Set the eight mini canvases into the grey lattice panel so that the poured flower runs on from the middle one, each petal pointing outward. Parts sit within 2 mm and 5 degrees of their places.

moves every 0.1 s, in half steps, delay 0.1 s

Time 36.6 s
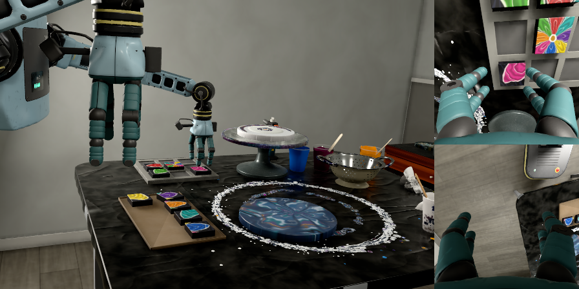C514 R471537385500600500486500599111t519434631i519566631m481566631r481434631e409515356 L492597592500600500474500597062t519539631i519461631m481461631r481538631e417525601

L473490344499586501500
L471496326499596501500
L471498317499602501500
L471500314499604501500e554512463
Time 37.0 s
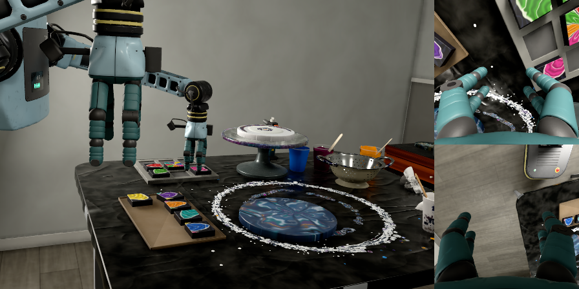C514 R471537385500600500486500599111t519434631i519566631m481566631r481434631e409515356 L488595566500600501524499597062t519539631i519461631m481461631r481538631e420526599

L469502313499604501500e565514451
L469506319499600501500e571514441
L471512328499596501500
L475516354497582500500
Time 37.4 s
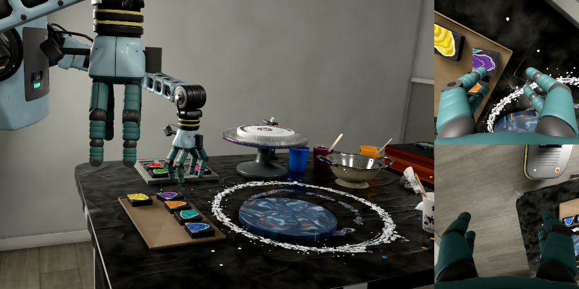C514 R471537385500600500486500599111t519434631i519566631m481566631r481434631e409515356 L484596536500600501573500569062t519539631i519461631m481461631r481538631e431528590

L480520383497566500500
L486520424497542500500
L491520456499524499500
L495516482
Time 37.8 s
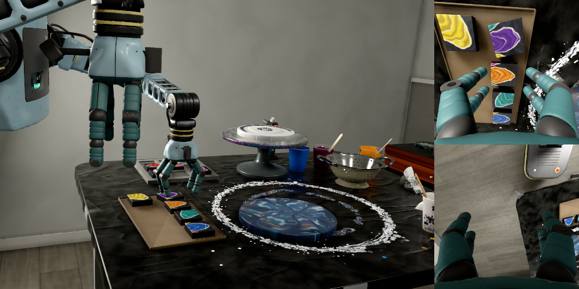C514 R471537385500600500486500599111t519434631i519566631m481566631r481434631e409515356 L481600520499600500590500544062t519539631i519461631m481461631r481538631e438531582

L497512494
L497508500500502500500
hold
hold
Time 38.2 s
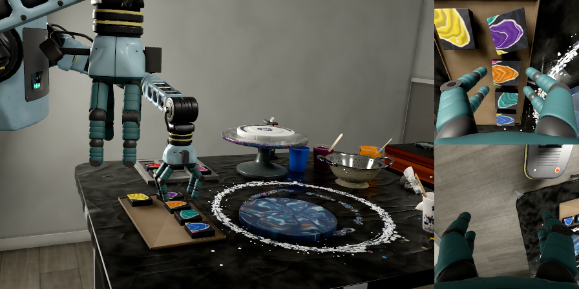C514 R471537385500600500486500599111t519434631i519566631m481566631r481434631e409515356 L481601519500600500591500542062t519539631i519461631m481461631r481538631e438532581

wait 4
L497498503
hold
hold
hold
L497504503
L497512503
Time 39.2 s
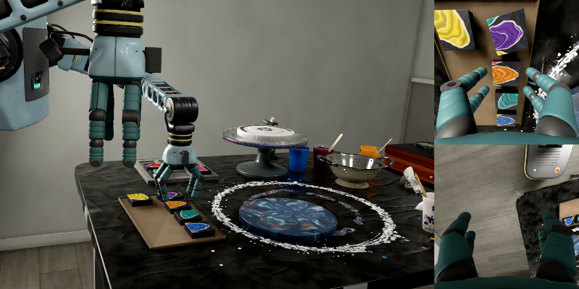C514 R471537385500600500486500599111t519434631i519566631m481566631r481434631e409515356 L481601520500600500591500542062t519539631i519461631m481461631r481538631e438532581

L497520503
L497526503
L497526503
L499524501
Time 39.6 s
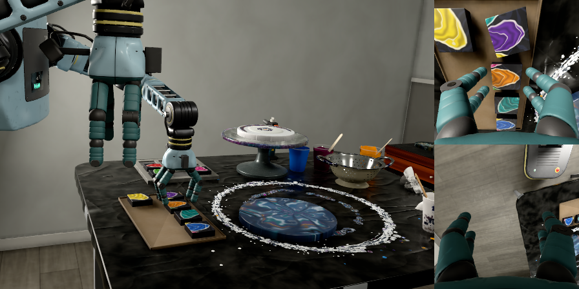C514 R471537385500600500486500599111t519434631i519566631m481566631r481434631e409515356 L481605520500600500591500542062t519539631i519461631m481461631r481538631e438534581

L499520501
L497514500
hold
hold
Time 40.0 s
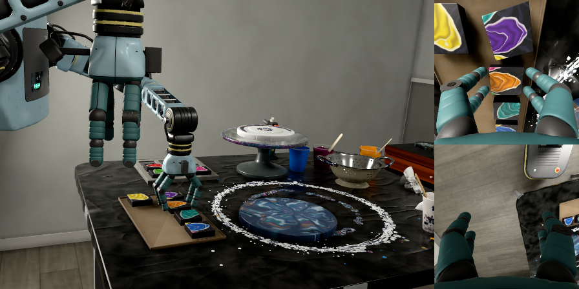C514 R471537385500600500486500599111t519434631i519566631m481566631r481434631e409515356 L481608520500600500591500542062t519539631i519461631m481461631r481538631e438535580

hold
L499500501
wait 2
Lt500495500i500505500m500505500r500495500
hold
L497500503t500495500i500505500m500505500r500495500
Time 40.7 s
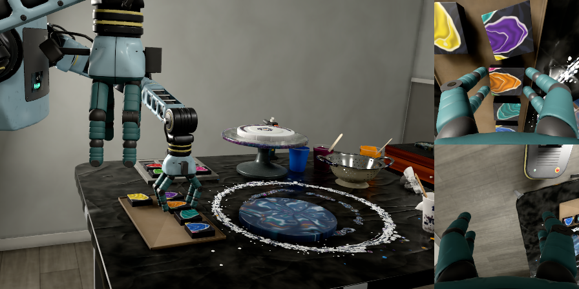C514 R471537385500600500486500599111t519434631i519566631m481566631r481434631e409515356 L481608520500600500591500542056t519535631i519463631m481464631r481536631e438535580

Lt500495499i500508499m500508499r500492499
Lt500485497i500523495m500523495r500477495
Lt500476494i500536488m500536488r500464488
L499496501t500480495i500531491m500531491r500469491
L499488501t500485497i500525494m500524494r500476494
L499476501t500489498i500519496m500518496r500482496
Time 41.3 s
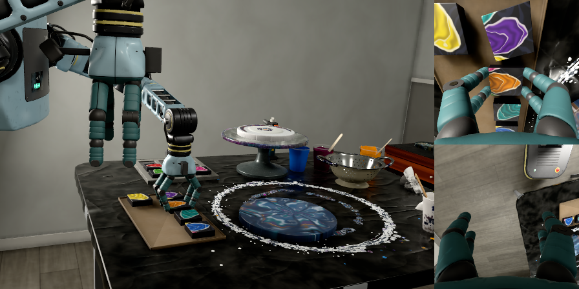C514 R471537385500600500486500599111t519434631i519566631m481566631r481434631e409515356 L481608520500600500591500542050t519532630i519466631m481466631r481532631e438535581

L499462501t500492499i500514498m500514498r500487498
L497454506500504500500t500494499i500511498m500511498r500489498
L496448516500510500500t500495500i500510499m500510499r500491499
L496452537500524500500i500509499m500509499
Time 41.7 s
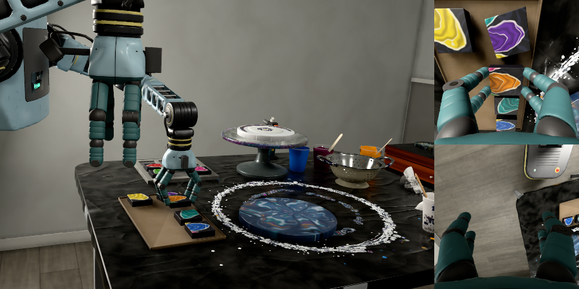C514 R471537385500600500486500599111t519434631i519566631m481566631r481434631e409515356 L481602520500600500591500541051t519533630i519466631m481466631r481533631e437532582

L494462568500542500500i500510499m500510499
L492474602499562501500t500493499i500512498m500512498r500488498
L489486632499582501500
L488494653500594500500
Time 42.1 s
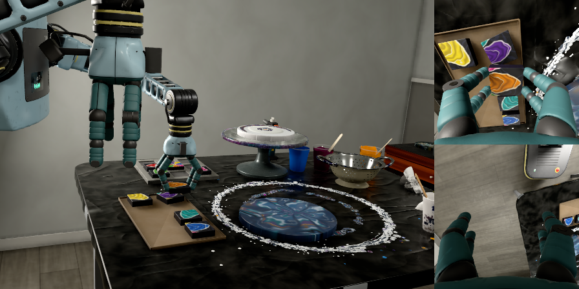C514 R471537385500600500486500599111t519434631i519566631m481566631r481434631e409515356 L480597531500600500598500518051t519533631i519466631m481466631r481533631e430527591

L487498663500602500500
L486500667500606500500e414466560
L485500669500608500500t500494499i500511498m500511498r500489498
L485502666501606499500
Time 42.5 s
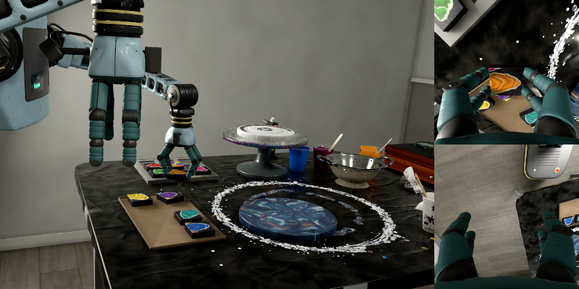C514 R471537385500600500486500599111t519434631i519566631m481566631r481434631e409515356 L478596558500600499593500462051t519533631i519466631m481466631r481533631e416522602

L487506660501604499500
L488514645503594500500
L490518622503578500500
L492522588501558499500t500493499r500488498
